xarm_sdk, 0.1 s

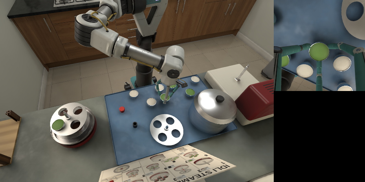R 520 -103 44, 0 0 -100, -5 -100 0, 48, tips 0 -32 199, 26 15 199, -26 15 199. Base. Camera 922 -424 734, -58 21 -79, 36 93 -1
arm.set_servo_cartesian([519.9, -103.1, 43.9, 180.0, 0.1, -2.7])
arm.set_gripper_position(235)
arm.move_thumb(0.0, -31.5, 198.9)
arm.move_index(26.0, 15.4, 199.3)
arm.move_middle(-26.2, 14.7, 199.2)
base.move(0.0, 0.0, 0.0)

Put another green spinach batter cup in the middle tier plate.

arm.set_servo_cartesian([517.8, -124.0, 82.2, 180.0, 0.1, -2.7])
arm.set_gripper_position(164)
arm.move_thumb(0.0, -24.2, 197.1)
arm.move_index(15.4, 9.3, 196.8)
arm.move_middle(-16.3, 9.0, 196.4)
base.move(0.0, 0.1, 0.0)
